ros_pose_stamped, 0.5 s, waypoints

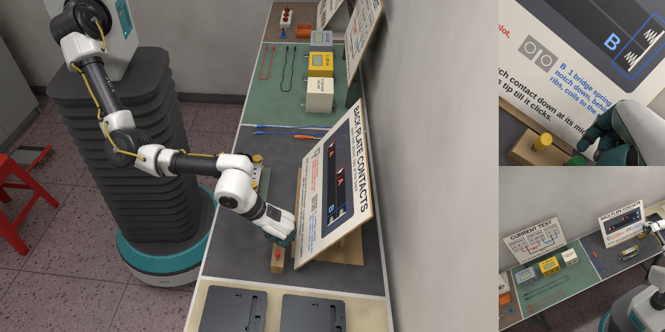R 525 -545 71, 0 0 -100, 99 -11 0, 16, tips 15 25 125, 15 69 125, 6 44 75, -10 40 66, -21 39 60. Base. Camera 505 -1077 877, -6 70 -71, 100 3 -5
pose: {position: {x: 0.5254, y: -0.5446, z: 0.0705}, orientation: {x: -0.746, y: -0.666, z: 0.001, w: 0.000}}
gripper: {position: 0.0156}
thumb: {thumb_x: 0.0150, thumb_y: 0.0255, thumb_z: 0.1245}
index: {index_x: 0.0149, index_y: 0.0685, index_z: 0.1252}
middle: {middle_x: 0.0062, middle_y: 0.0436, middle_z: 0.0745}
ring: {ring_x: -0.0101, ring_y: 0.0404, ring_z: 0.0665}
little: {little_x: -0.0214, little_y: 0.0389, little_z: 0.0598}
base: {forward: 0.0000, left: 0.0000, turn_left: 0.000}

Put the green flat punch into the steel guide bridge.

pose: {position: {x: 0.5255, y: -0.5447, z: 0.0705}, orientation: {x: -0.746, y: -0.666, z: 0.001, w: 0.000}}
gripper: {position: 0.0017}
thumb: {thumb_x: 0.0151, thumb_y: 0.0360, thumb_z: 0.1246}
index: {index_x: 0.0151, index_y: 0.0599, index_z: 0.1253}
middle: {middle_x: 0.0061, middle_y: 0.0435, middle_z: 0.0746}
ring: {ring_x: -0.0101, ring_y: 0.0404, ring_z: 0.0666}
little: {little_x: -0.0211, little_y: 0.0390, little_z: 0.0598}
base: {forward: -0.0001, left: 0.0002, turn_left: 0.000}
